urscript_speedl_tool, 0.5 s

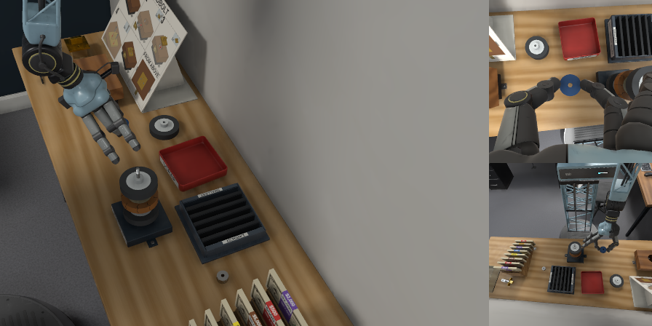R -233 950 988, 49 85 17, 33 -1 -94, 35, tips 0 -31 176, 30 125 157, 0 28 178, -30 124 157. Camera 1944, 7 74 67, 100 -9 0

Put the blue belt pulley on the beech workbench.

speedl(in_tool([-0.085, -0.082, 0.138, 0.35, -0.02, -0.58]), a=5)
rq_move(221)
set_thumb([0.000, 0.000, 0.000])
set_index([0.000, 0.000, 0.000])
set_middle([0.000, 0.000, 0.000])
set_ring([0.000, 0.000, 0.000])
